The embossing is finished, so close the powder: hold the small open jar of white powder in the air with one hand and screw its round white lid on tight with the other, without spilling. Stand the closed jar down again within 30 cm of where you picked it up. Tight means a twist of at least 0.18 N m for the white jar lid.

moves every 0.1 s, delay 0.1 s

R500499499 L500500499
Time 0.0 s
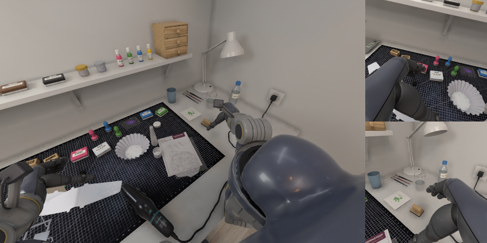C543 R537597357459578547550476583096t515488623i521606624m504606625r487607622l472604602e550636282 L425595298528569567590505457096t515512623i521394624m504394625r487393622l472396602e489616246

R500497499 L500498499
R500493498e500494500 L500493498e500493500
R500487498e498487497 L500486498e500487499
R500480498e498481498 L500481498e500481499
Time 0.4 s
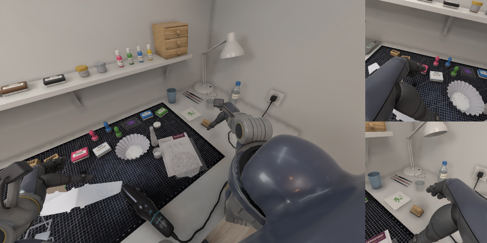C543 R537597357459578547550476583096t515488623i521606624m504606625r487607622l472604602e550637283 L425595298528569567590505457096t515512623i521394624m504394625r487393622l472396602e489616247

R499476498e502478503 L499477498e499477502
R499472499e507475510 L500472499e499474507
R500474499e505477507 L500475499e499476505
R501478499e500479501 L500479499e500479501
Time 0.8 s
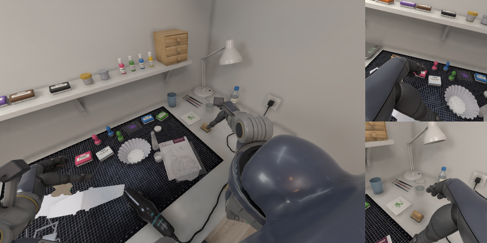C543 R536595357459578547550476583096t515488623i521606624m504606625r487607622l472604602e552637285 L425593299528569567590505457096t515512623i521394624m504394625r487393622l472396602e489615248

R500479499e499480498 L499480498e500480499
R499479498e499479498 L499479498e500480499
R500479498e499480498 L500479498e500480499
R500479499e499480499 L500479499e500480500
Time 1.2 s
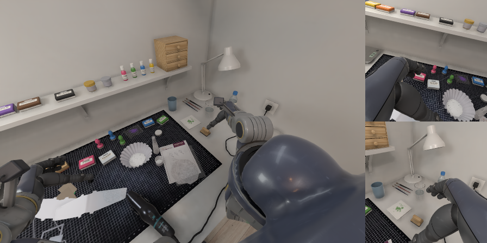C543 R536596357459578547550476583096t515488623i521606624m504606625r487607622l472604602e552637285 L425594298528569567590505457096t515512623i521394624m504394625r487393622l472396602e489615248

R500479499e499480499 L500479499e500480499
R500479499e499479499 L500479499e500479500
R500478498e501479501 L500478498e500479501
R500479498e500480500 L500479498e500480500
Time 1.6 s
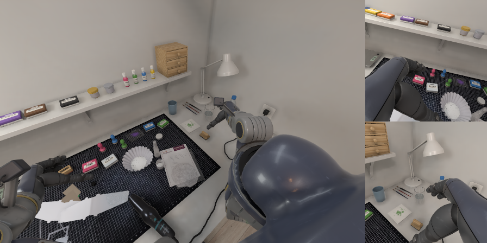C543 R537596357459578547550476583096t515488623i521606624m504606625r487607622l472604602e552637285 L425594298528569567590505457096t515512623i521394624m504394625r487393622l472396602e489615248

R500479498e500480499 L499480498e500480500
R500481499e497481496 L499482499e501481497
R500486499e492484490 L500486499e501485493
R499493498e494491492 L500493498e501493494
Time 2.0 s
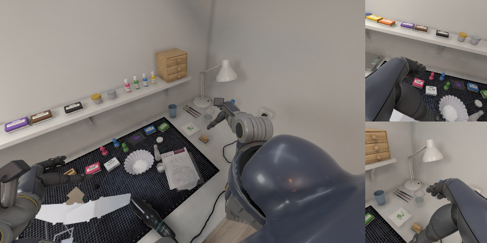C543 R537596358459578547550476583096t515488623i521606624m504606625r487607622l472604602e551637284 L425595299528569567590505457096t515512623i521394624m504394625r487393622l472396602e489616248

R499497498 L500498498
hold
hold
hold
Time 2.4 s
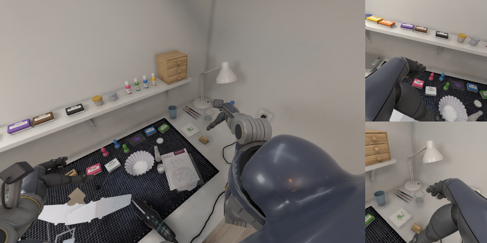C543 R537597358459578547550476583096t515488623i521606624m504606625r487607622l472604602e550636282 L425596299528569567590505457096t515512623i521394624m504394625r487393622l472396602e489616246

hold
hold
Ri501500500r500489501l500498501
Ri502500500m501500500r500458494l502476507
Rm502500500r502436467l506446496
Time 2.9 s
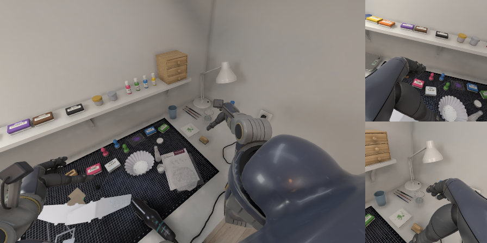C543 R537597357459578547550476583096t515488623i522605624m504606625r487600622l472603603e550636283 L425595299528569567590505457096t515512623i521394624m504394625r487393622l472396602e489615247

Ri502500500m502500500r503448447l507438468
Rr502475456l504461454
Rl502488462
hold
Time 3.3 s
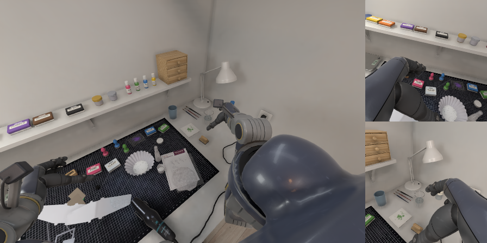C543 R537597357459578547550476583096t515488623i524605624m506606625r490539572l478538570e550636283 L425595299528569567590505457096t515512623i521394624m504394625r487393622l472396602e489615246

Rr500501495l501501494
hold
R496500500500499501500l500500499
R491503502501498503500
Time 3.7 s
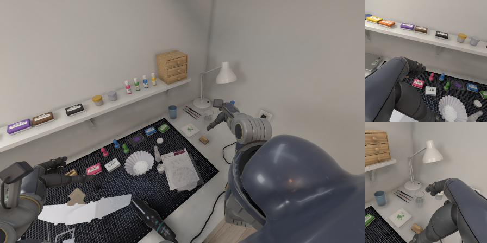C543 R536597358459578547550476583096t515488623i524605624m506606625r490540567l479539560e550636283 L425595299528569567590505457096t515512623i521394624m504394625r487393622l472396602e489615246

R485506504501497505500e486503491
R480509505500496506500e483504489
R475513505499495507500e482504485
R471517504499494507500e481503479
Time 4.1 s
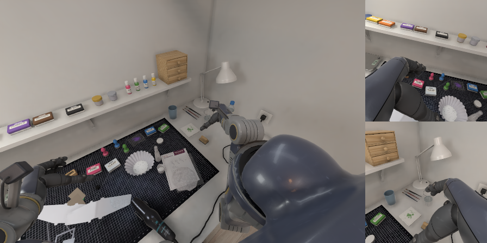C543 R529601360450575544547480586096t515488623i524605624m506606625r490540566l479539560e545638279 L425595299528569567590505457096t515512623i521394624m504394625r487393622l472396602e489615247

R468521502499494507500e482503474
R466527499497494507500e484501469
R464531495496494507500e489499466
R465535491496494505500e494497463
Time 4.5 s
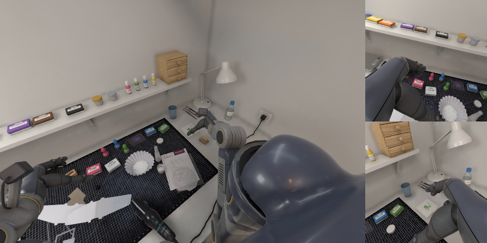C543 R514612361439570536540488591096t515488623i524605624m506606625r490540566l479539560e538639268 L425596299528569567590505457096t515512623i521394624m504394625r487393622l472396602e489616246

R468538486496494503500e500496463
R471539482495493501500e506493464
R476538479495494500500e511491467
R481536478496494499500e514491471
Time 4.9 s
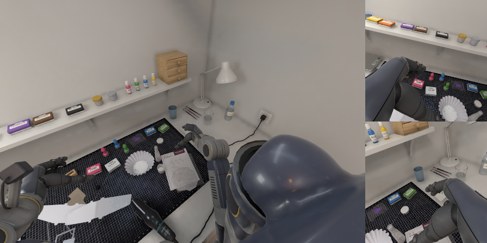C543 R500629354433570525531496595096t515488623i524605624m506606625r490540566l479539560e537637253 L425596299528569567590505457096t515512623i521394624m504394625r487393622l472396602e489616247

R485533479497494498500e516492476
R489528480498495497500e516492481
R493523483498496497500e514492485
R496517487499497498500e511494490
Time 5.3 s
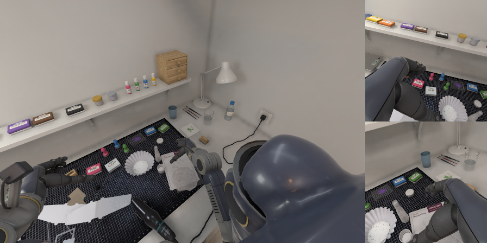C543 R494643345434573516524500597096t515488623i524605624m506606625r490540566l479539560e544633241 L425595299528569567590505457096t515512623i521394624m504394625r487393622l472396602e489615247

R498510491e507496494
hold
hold
R500499499
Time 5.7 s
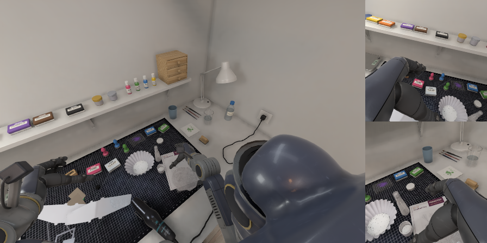C543 R493646343435574515522500598096t515488623i524605624m506606625r490540566l479539560e547631238 L425595299528569567590505457096t515512623i521394624m504394625r487393622l472396602e489615247

hold
R499502499t500505501i500491501m500494500 Lt500495501i500505501m500506500r500506500l500504502
R498508499t500512501i500485501m500488500 Lt500489501i500512501m500512500r500512500l500509505
R495515499i500486500m500488500 Lt500489501i500513501m500512500r500512500l500508504
R493523499t500513500i500489500m500488500 Lt500487500i500512500m500512500r500512500l501506503
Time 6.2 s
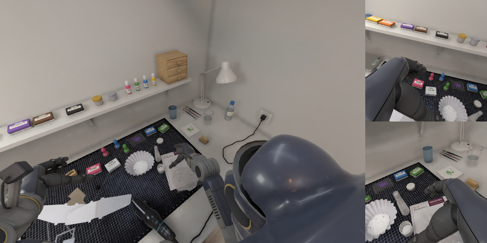C543 R493648343434574515522500598091t515493624i524596626m506601625r490540566l479539560e547631238 L425595299528569567590505457092t515507624i521400626m504400625r488399622l472400604e489615247

R492527500t500512500i500495500m500488500 Lt500488500i500511500m500512500r500512500l501508503
R491528500t500507500i500494500m500495500 Lt500493500i500503500m500502500r500506500
R490528500500500500500t500506500m500495500 Lt500498500m500501500r500501500l500506502
R488527501t500505500i500498500r500500499 Lt500496500i500502500m500501500r500502500l500504501
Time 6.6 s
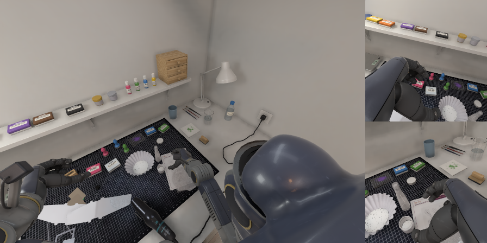C543 R489659343434574515522500598064t515508624i524586625m506586625r490540566l479539560e548631238 L425595299528569567590505457064t515493624i521414626m504413625r488414622l473410609e489615247

R486525502t500501500m500499500 Lt501480498i500511499m500508499r500503500l500503500
R484524502t500501500m500498500 Lt500498500i500504500m500504500
R482523502t500499500 Lm500502500
R481522503
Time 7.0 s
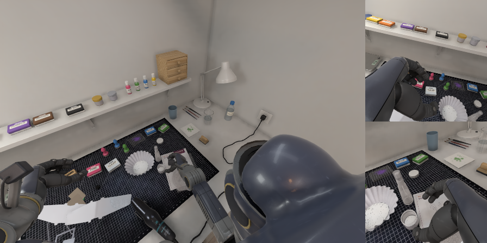C543 R483671344434574514521500598059t515510624i524584625m506585625r490540566l479539560e546632241 L425595299528569567590505457047t516481624i521420625m504417625r488415622l473414609e489615247

R482521503
R485517503 Lt500501500
R488513502
R492509500
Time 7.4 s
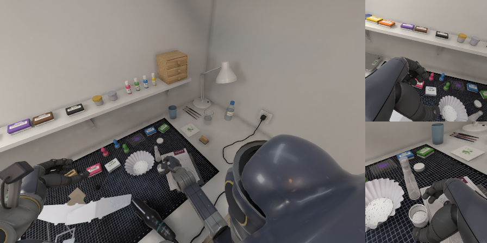C543 R475680346434574514521500598059t515510624i524584625m506583625r490540566l479539560e543634246 L425595299528569567590505457058t515490624i521417626m504417625r488416622l473414609e489615247

R495506500
hold
hold
R500499499
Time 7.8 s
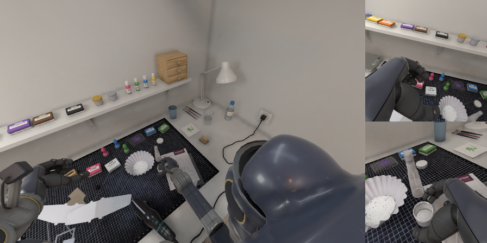C543 R472683346434574514522500598059t515510624i524584625m506583625r490540566l479539560e542635247 L425595299528569567590505457058t515490624i521417626m504417625r488416622l473414609e489615247

hold
L500499498
hold
L500499498
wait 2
Rt500502500i500498500m500498500
Rt500505500i500495500m500495500
Ri500495500
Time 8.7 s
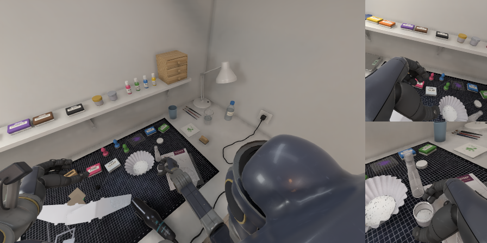C543 R472683346434574514522500598057t515511624i524583625m506582625r490540566l479539560e542635248 L425595298528569567590505457058t515490624i521417626m504417625r488416622l473414609e489615247

Rt500505500i500495500m500495500
Rt500504500i500495500m500495500
Rt500504500i500495500m500495500
Rt500504500i500495500m500495500
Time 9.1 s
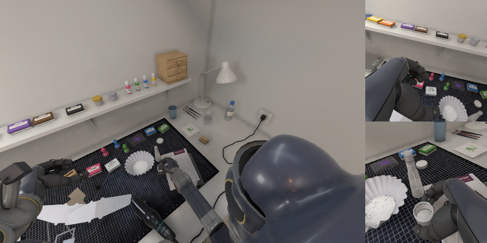C543 R472683346434574514522500598045t515517624i524576625m506576625r490540566l479539560e542635248 L425595298528569567590505457058t515490624i521417626m504417625r488416622l473414609e489615247

Rt500504500i500495500m500495500
Rt500504500i500495500m500495500
Rt500504500i500495500m500495500
Rt500499500i500495500m501500500
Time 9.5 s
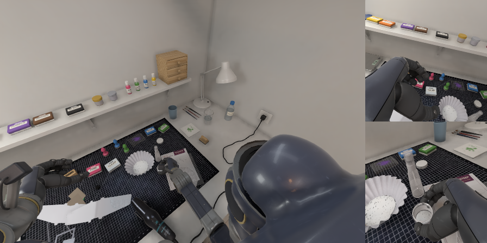C543 R472683346434574514522500598036t515520624i524571626m506571626r490540566l479539560e542635248 L425595298528569567590505457058t515490624i521417626m504417625r488416622l473414609e489615247

Rt500505499i500498499m500498499
Rt500511498i499497499m500496498r500501498l500500498
Rt501517497i499495499m500493498r500500497l501500497
Rt501515497i499494499m500493498r500500497
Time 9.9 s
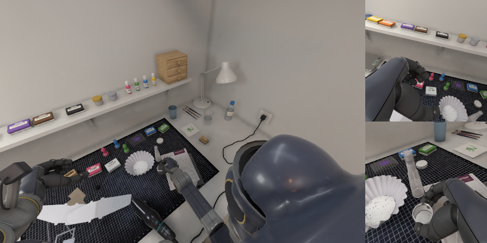C543 R472683346434574514522500598035t515520624i524570625m506570625r490540565l478539559e542635248 L425595298528569567590505457058t515490624i521417626m504417625r488416622l473414609e489615247

Rt501515497i499492498m500492497r500500497l501501497 L500504499503501499500
Rr500500497 L498510500506503497500
R500495499l500500498 L495517501509505495500
R500489499500502500500m500492498r500500497l500500498 L494523502512506493500
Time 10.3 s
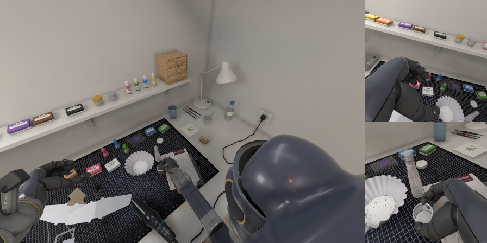C543 R472683346434574514522500598034t515521624i524569625m506570625r490540561l479540555e542635247 L424598299532564570589504455058t515490624i521417626m504417625r488416622l473414609e489617244

R499481498500504500500 L493526503514506491500
R497473497500505500500r500501497l500501498 L493526503515507491500
R489468492500505500500 L492526503515507491500
R479467486500505500500 L492527503514506490500
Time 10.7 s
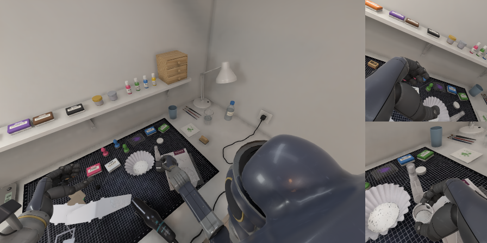C543 R471674346435574518527500596034t515521624i524569625m507570625r490540558l478540553e542635246 L422609301547544577584504446058t515490624i521417626m504417625r488416622l473414609e488623236

R471470483500504500500r500501499l500501498 L492529504513507490500
R467474481500503500500 L492531505513508490500
R465476480500502500500 L490535506512509490500
R464476479500502500500r500501499 L490538507511509490500
